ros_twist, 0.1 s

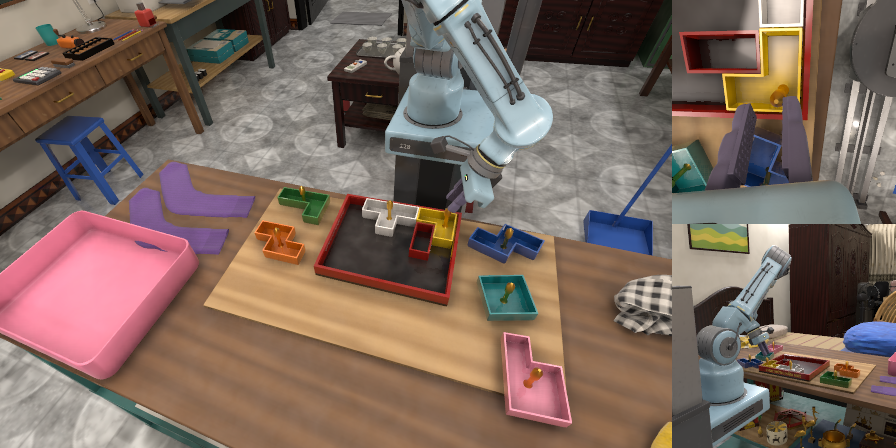R 441 112 103, 11 -43 -89, -97 -23 0, 24. Base. Camera 1033 124 625, -62 -30 -72, -36 93 -8

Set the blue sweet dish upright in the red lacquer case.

twist: {linear: {x: 0.007, y: 0.128, z: 0.037}, angular: {x: -0.02, y: -0.03, z: 1.31}}
gripper: {position: 0.031}
cmd_vel: {linear: {x: 0.000, y: 0.000}, angular: {z: 0.00}}
